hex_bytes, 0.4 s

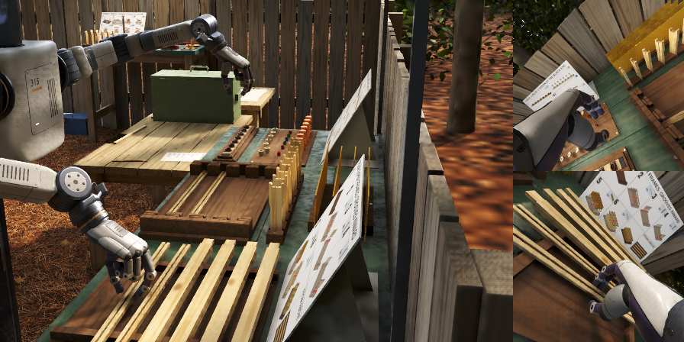R -245 581 1085, 2 99 -11, 98 -4 -17, 27, tips 15 26 124, 24 68 125, 7 68 125, -10 41 66, -22 39 60. L -63 360 1959, 0 100 0, -99 0 17, 29, tips 15 -25 124, 24 -69 125, 6 -69 125, -10 -40 66, -21 -39 60. Base. Camera 603, 0 30 95, 100 0 0

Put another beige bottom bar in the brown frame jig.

7F87E28127C28E480DB75800800800800800800800800800800800800800800800800800800800800800B2F800800800800800800800800800800800800800800800800800800
